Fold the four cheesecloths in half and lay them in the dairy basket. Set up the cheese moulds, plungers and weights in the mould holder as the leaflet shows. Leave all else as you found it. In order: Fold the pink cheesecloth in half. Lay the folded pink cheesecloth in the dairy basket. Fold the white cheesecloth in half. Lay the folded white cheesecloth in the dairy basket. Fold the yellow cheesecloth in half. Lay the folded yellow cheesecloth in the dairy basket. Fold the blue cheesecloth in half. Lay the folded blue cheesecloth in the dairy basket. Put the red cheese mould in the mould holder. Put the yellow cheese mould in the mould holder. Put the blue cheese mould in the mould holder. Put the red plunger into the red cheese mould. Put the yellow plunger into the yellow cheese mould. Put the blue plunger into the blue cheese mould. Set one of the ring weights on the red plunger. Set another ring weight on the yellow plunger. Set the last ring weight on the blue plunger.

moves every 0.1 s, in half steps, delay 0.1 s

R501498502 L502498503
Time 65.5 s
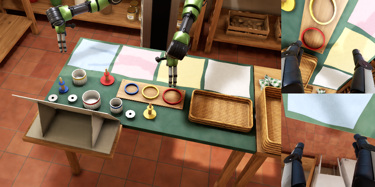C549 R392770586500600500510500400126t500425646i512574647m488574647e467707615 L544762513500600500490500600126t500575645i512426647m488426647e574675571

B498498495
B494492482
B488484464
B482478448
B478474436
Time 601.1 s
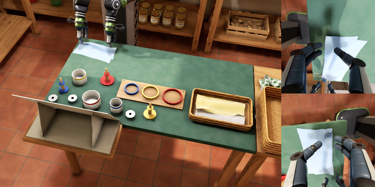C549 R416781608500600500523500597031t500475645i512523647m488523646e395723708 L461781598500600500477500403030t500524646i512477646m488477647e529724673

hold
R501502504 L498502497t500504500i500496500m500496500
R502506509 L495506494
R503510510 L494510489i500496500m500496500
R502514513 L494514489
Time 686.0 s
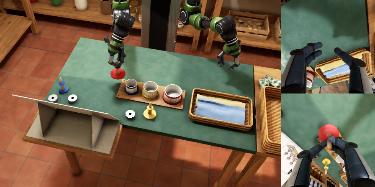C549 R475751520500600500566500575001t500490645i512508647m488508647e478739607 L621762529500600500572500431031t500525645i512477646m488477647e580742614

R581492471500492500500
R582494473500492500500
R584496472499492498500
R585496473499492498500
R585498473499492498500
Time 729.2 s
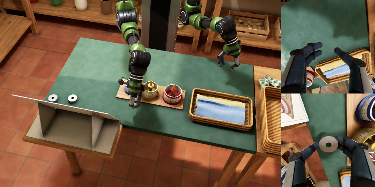C549 R500767472500600500533500595039t500471645i512527646m488528646e488720573 L621762529500600500572500431031t500525645i512477646m488477647e580742614

R575450536500504500500
R581458541500506500500
R581466544
R579472545502506499500
R577478545
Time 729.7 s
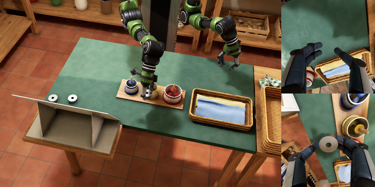C549 R514758478500600499536501593039t500471645i512527646m488528646e494721575 L621762529500600500572500431031t500525645i512477646m488477647e580742614

R574482545502506499500
R568486544
R564486542500506500500
R559488538
R558490537500504500500
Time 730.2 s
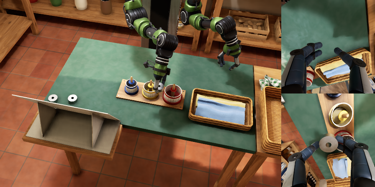C549 R529755486500600500539500592039t500471645i512527646m488528646e500722578 L621762529500600500572500431031t500525645i512477646m488477647e580742614

R554492535
R551494531500504500500
R546498528
R542502526
R535508523500502500500
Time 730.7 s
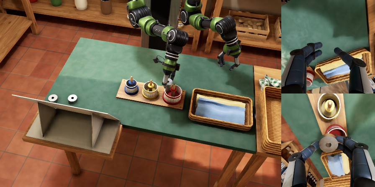C549 R539754492500600500541500591039t500471645i512527646m488528646e505721581 L621762529500600500572500431031t500525645i512477646m488477647e580742614

R531510522
R527512520500502500500
R522512516
R520510513500502500500
R516508511
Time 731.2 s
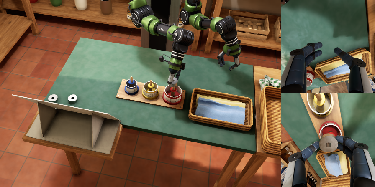C549 R546757496500600500542500591039t500471645i512527646m488528646e507721583 L621762529500600500572500431031t500525645i512477646m488477647e580742614

R512506509
R505502506
hold
hold
hold
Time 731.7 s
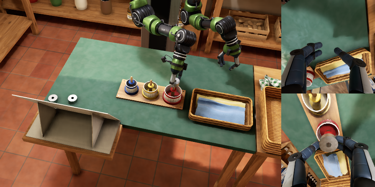C549 R548759497500600500543500590039t500471645i512527646m488528646e508721583 L621762529500600500572500431031t500525645i512477646m488477647e580742614

R497498502
R497500502
R497504502
R497506502t500515496m500486496
R497508502
R497510502
R498512501
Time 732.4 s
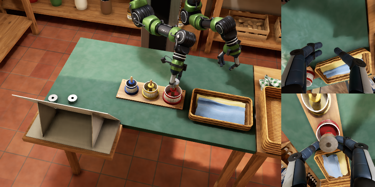C549 R548760497500600500543500590039t500471645i512527646m488528646e508722583 L621762529500600500572500431031t500525645i512477646m488477647e580742614

R500512503
R500514503
R498514504
R498516504
R497516502
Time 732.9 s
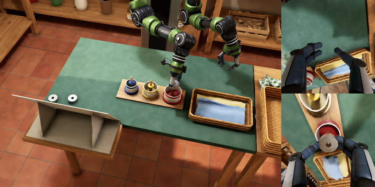C549 R548763497500600500543500590039t500471645i512527646m488528646e508722584 L621762529500600500572500431031t500525645i512477646m488477647e580742614

R498518501
R498518501
R500518503
R500518503
R498516504
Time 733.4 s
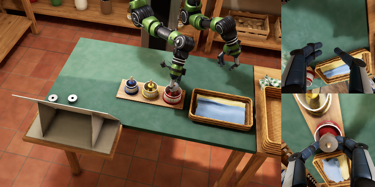C549 R548767497500600500543500590039t500471645i512527646m488528646e508722584 L621762529500600500572500431031t500525645i512477646m488477647e580742614

R498514504
hold
R498504501
hold
hold
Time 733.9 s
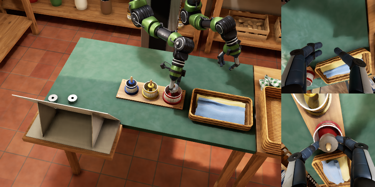C549 R548770497500600500543500590039t500471645i512527646m488528646e507723584 L621762529500600500572500431031t500525645i512477646m488477647e580742614

hold
Rt500508499i500493499m500493499
Rt500499500i500499500m500499500
Rt500499500i500501500m500501500
Rt500498500i500503500m500503500
Rt500497500i500504500m500504500
Rt500492500i500509500m500508500
Rt500489500i500511500m500510500
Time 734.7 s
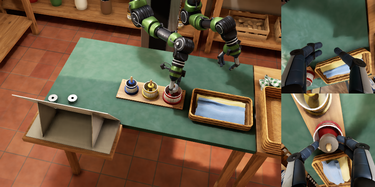C549 R548770497500600500543500590047t500467645i512531647m488532646e507723584 L621762528500600500572500431031t500525645i512477646m488477647e580742614

hold
Rm500505500
hold
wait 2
R500490503
R500478503
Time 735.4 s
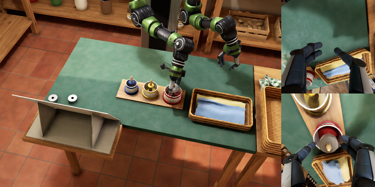C549 R548770497500600500543500590066t500458645i512541647m488541647e507723584 L621762529500600500572500431031t500525645i512477646m488477647e580742614

R500466503
R497456502
R495450504
R490444503500502500500
R473450500500504500500
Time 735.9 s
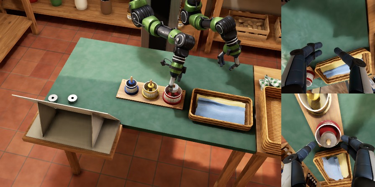C549 R548764497500600500543500590066t500458645i512541647m488541647e508722584 L621762529500600500572500431031t500525645i512477646m488477647e580742614

R453458498500508500500
R435470497500510500500
R422476496500512500500
R409482496500514500500
R402486496500516500500
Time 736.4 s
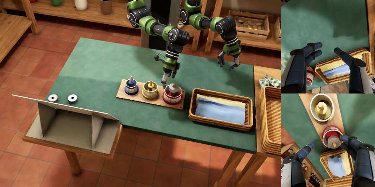C549 R538756496500600500548500588066t500458645i512541647m488541647e504723584 L621762529500600500572500431031t500525645i512477646m488477647e580742614

R392492496501518502500
R388494497501518502500
R380498498500520500500
R376500498500520500500
R370500498500520500500
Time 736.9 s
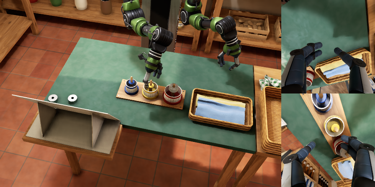C549 R519755495500600500557500582066t500458645i512541647m488541647e496727585 L621762529500600500572500431031t500525645i512477646m488477647e580742614

R369502499500520500500
R369502499500520500500
R368504502501520502500
R368502502500520503500
R369502499500520503500
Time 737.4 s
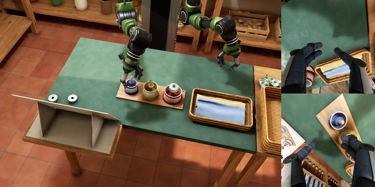C549 R494756494501600500568499574066t500458645i512541647m488541647e486729586 L621762529500600500572500431031t500525645i512477646m488477647e580742614

R369504499498520501500
R370506500500522500500
R370508500500522500500
R370510500500522500500
R372512499498522501500
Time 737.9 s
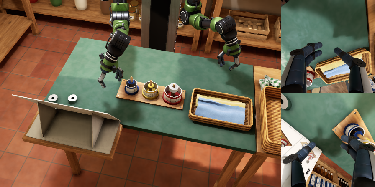C549 R466757494500600500578499562066t500458645i512541647m488541647e478730586 L621762529500600500572500431031t500525645i512477646m488477647e580742614

R376516501498522501500
R383520501498522501500
R387526500500520500500
R394530500501518502500
R400532500501518502500
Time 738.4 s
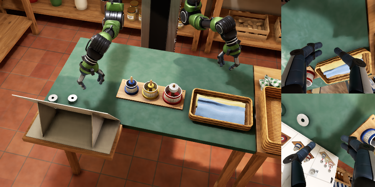C549 R442761493501600500586499550066t500458645i512541647m488541647e469729585 L621762529500600500572500431031t500525645i512477646m488477647e580742614

R408536501500516503500
R414538502498514501500
R421542502498512501500
R430544503498512501500
R441548502
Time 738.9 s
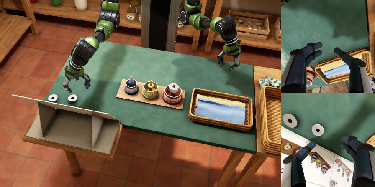C549 R425768493500600500591500541066t500458645i512541647m488541647e463727583 L621762529500600500572500431031t500525645i512477646m488477647e580742614

R451552505500508500500
R462552503
R471552504500504500500
R481548502498502501500
R491546502
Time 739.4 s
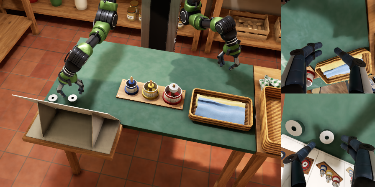C549 R416779493500600501593499537066t500458645i512541647m488541647e459726582 L620762529500600500572500431031t500525645i512477646m488477647e580742614

R497542502
R500538503
R500532503
R500524503
hold
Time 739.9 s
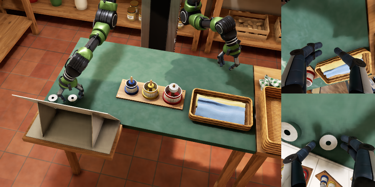C549 R415787493500600500593500537066t500458645i512541647m488541647e459726582 L621762529500600500572500431031t500525645i512477646m488477647e580742614

R501506502
R501502502
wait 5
R501498502
hold
hold
Rt500505500i500495500m500495500
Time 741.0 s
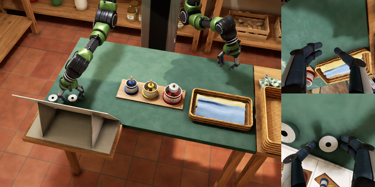C549 R415788493500600500593500537066t500458645i512541647m488541647e459726582 L620762529500600500572500431031t500525645i512477646m488477647e580742614

hold
Rt500505500i500495500m500495500
Rt500505500i500495500m500495500
Rt500505500i500495500m500495500
Rt500505500i500495500m500495500
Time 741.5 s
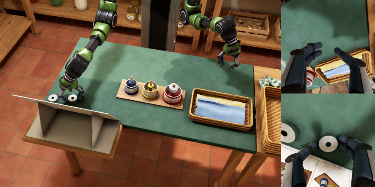C549 R415788493500600500593500537054t500464645i512535647m488535647e459726582 L620762529500600500572500431031t500525645i512477646m488477647e580742614

Rt500505500i500495500m500495500
Rt500505500i500495500m500495500
Rt500505500i500495500m500495500
Rt500499500i500495500m500495500
Rt500501500i500499500m500499500
Rt500507499i500495499m500496499
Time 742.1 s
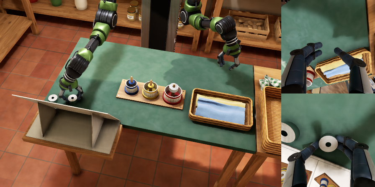C549 R416788493500600500593500537043t500469645i512528647m488528647e459726582 L621762529500600500572500431031t500525645i512477646m488477647e580742614

Rt500514497i500491498m500491498
Rt500518495i500487497m500488497
hold
Rt500517495i500486496m500486496
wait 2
R502488503
R502478503
R505466504
R505460504
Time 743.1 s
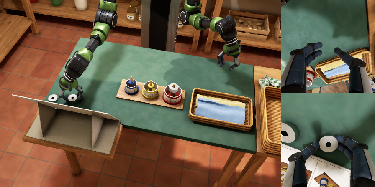C549 R416788493500600500593500537039t500472645i512528647m488527646e459726582 L620762529500600500572500431031t500525645i512477646m488477647e580742614

R510452503500498500500
R514448505500496500500
R520444507500494500500
R527444510500494500500
R537446509500492500500
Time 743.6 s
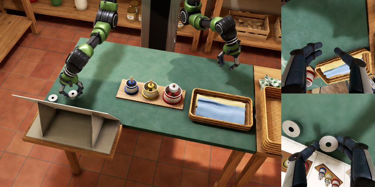C549 R417780493500600500592500538039t500472645i512528647m488527646e460727583 L620762529500600500572500431031t500525645i512477646m488477647e580742614

R547448509500490500500
R556450508500488500500
R564452509500488500500
R572454509502486499500
R577454509502484499500
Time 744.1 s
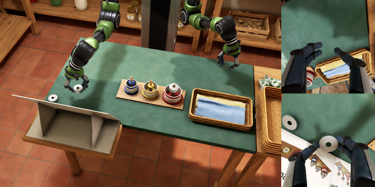C549 R426769495499600500590501544039t500472645i512528647m488527646e464729586 L620762529500600500572500431031t500525645i512477646m488477647e580742614

R584456509502482499500
R588460511500482500500
R594464512500480500500
R597466512500480500500
R598470511499480498500
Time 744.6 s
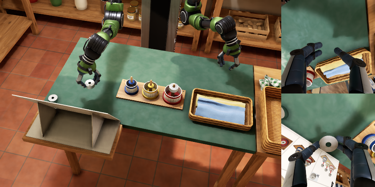C549 R443762497499600500584500554039t500472645i512528647m488527646e469731588 L621762529500600500572500431031t500525645i512477646m488477647e580742614

R597476512499480498500
R598480511500480497500
R600482513502480499500
R600484513502482499500
R600486513500482500500
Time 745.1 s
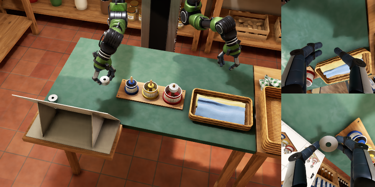C549 R460758498500600500577500564039t500472645i512528647m488527646e475733591 L621762529500600500572500431031t500525645i512477646m488477647e580742614

R600488513500482500500
R597488512500482500500
R594490512500482500500
R591490511499482498500
R586492511499484498500
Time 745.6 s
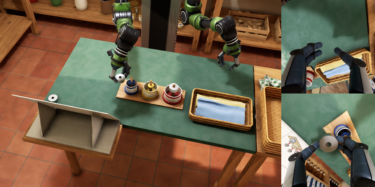C549 R481755500499600500567500574039t500472645i512528647m488527646e481733592 L621762529500600500572500431031t500525645i512477646m488477647e580742614

R583492510500484497500
R577492509502486499500
R572494509502486499500
R567494509500488500500
R564496509500488500500
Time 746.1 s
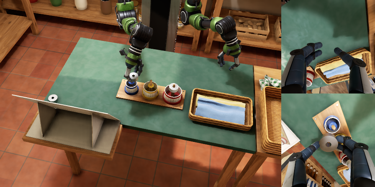C549 R497754502500600500559500581039t500472645i512528647m488527646e486733592 L621762529500600500572500431031t500525645i512477646m488477647e580742614

R559496508499490498500
R556498508499490498500
R550500507499490498500
R545504506500492500500
R539508505500492500500
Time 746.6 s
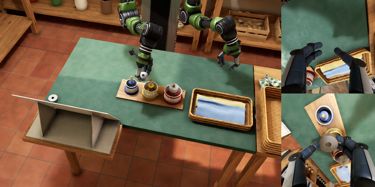C549 R509754503500600500553500585039t500472645i512528647m488527646e490732592 L621762529500600500572500431031t500525645i512477646m488477647e580742614

R535512506500494500500
R532512506499494498500
R526512505
R521510504500496500500
R518508504500496500500
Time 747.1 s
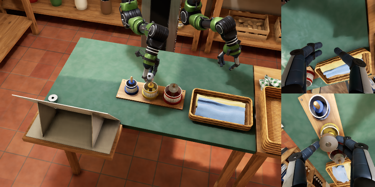C549 R516756503500600500549500587039t500472645i512528647m488527646e493732593 L621762529500600500572500431031t500525645i512477646m488477647e580742614

hold
hold
hold
hold
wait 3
R497496502
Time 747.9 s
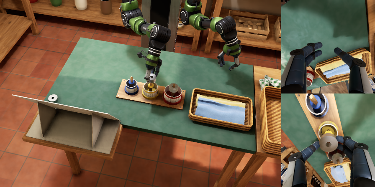C549 R519758503500600500547500588039t500472645i512528647m488527646e493732593 L621762529500600500572500431031t500525645i512477646m488477647e580742614

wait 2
R496500505
R498502507
R498504507
R498506504
R498508504
R498510504
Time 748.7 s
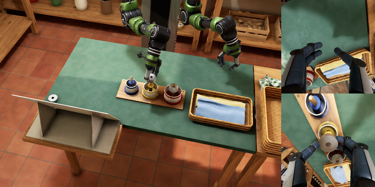C549 R519759504500600500547500588039t500472645i512528647m488527646e493732594 L621762529500600500572500431031t500525645i512477646m488477647e580742614

R498512504
R500512503
R498514501
R498516501
R497516502
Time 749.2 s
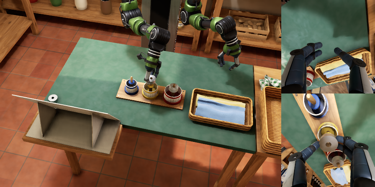C549 R519761504500600500548500588039t500472645i512528647m488527646e493733594 L621762529500600500572500431031t500525645i512477646m488477647e580742614

R498518504
R498518504
R500518503
R500516503
R500516503
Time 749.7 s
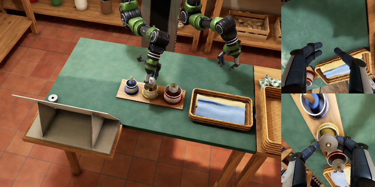C549 R519765504500600500547500588039t500472645i512528647m488527646e492733595 L621762529500600500572500431031t500525645i512477646m488477647e580742614

R498516501
R498514501
R498510501
hold
hold
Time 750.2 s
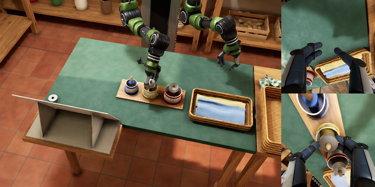C549 R519769504500600500547500588039t500472645i512528647m488527646e492733596 L621762529500600500572500431031t500525645i512477646m488477647e580742614

hold
Rt500508498i500493499m500493499
Rt500501500i500500501m500500501
Rt500499500i500502500m500502500
Rt500497500i500503500m500503500
Rt500496500i500503499m500503499
Rt500492500i500508500m500508500
Rt500489500i500511500m500511500
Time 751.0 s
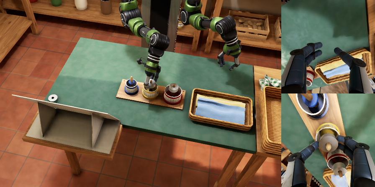C549 R519770504500600500548500588045t500468645i512531647m488530647e492733596 L621762529500600500572500431031t500525645i512477646m488477647e580742614

hold
hold
hold
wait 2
R498490504
R498478504
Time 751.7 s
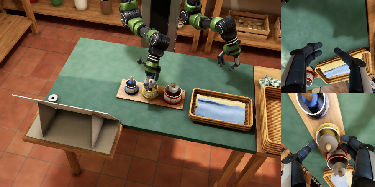C549 R519770504500600500547500588067t500457645i512541647m488541647e492733596 L621762529500600500572500431031t500525645i512477646m488477647e580742614

R500466503
R498458501
R496450501
R488448501500502500500
R473452500500506500500
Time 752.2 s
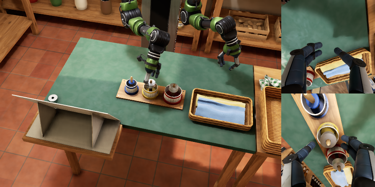C549 R519764504500600500548500588067t500457645i512541647m488541647e492733595 L621762529500600500572500431031t500525645i512477646m488477647e580742614

R456460498500512500500
R439470496500516500500
R428476494500518500500
R417482493500520500500
R408486494500522500500
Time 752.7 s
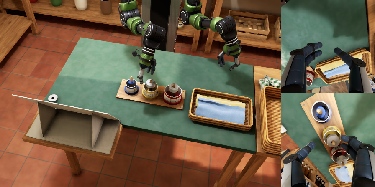C549 R511756503500600500554500584067t500457645i512541647m488541647e491732593 L621762529500600500572500431031t500525645i512477646m488477647e580742614

R401492495500522500500
R394496495501524502500
R387500493501524502500
R380502493501526502500
R377502493500526500500
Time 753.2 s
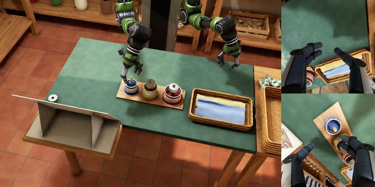C549 R494755502500600500565500576067t500457645i512541647m488541647e485733592 L621762529500600500572500431031t500525645i512477646m488477647e580742614

R375504494498524501500
R374504495498524501500
R374506495498524501500
R372506494500524500500
R372506494500524500500
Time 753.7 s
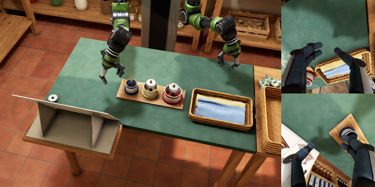C549 R467756500500600500578500563067t500457645i512541647m488541647e477733591 L621762529500600500572500431031t500525645i512477646m488477647e580742614

R372508494500524500500
R372508494498524501500
R372510494500522503500
R372510494500522503500
R375512494500522503500
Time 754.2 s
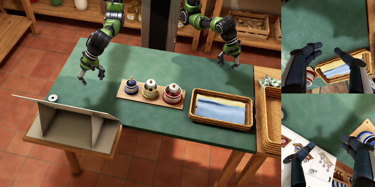C549 R442758498501600500587499550067t500457645i512541647m488541647e469731587 L621762529500600500572500431031t500525645i512477646m488477647e580742614

R380516493498522501500
R384522492500520500500
R388526492500520500500
R394530492500518500500
R401532495498518501500
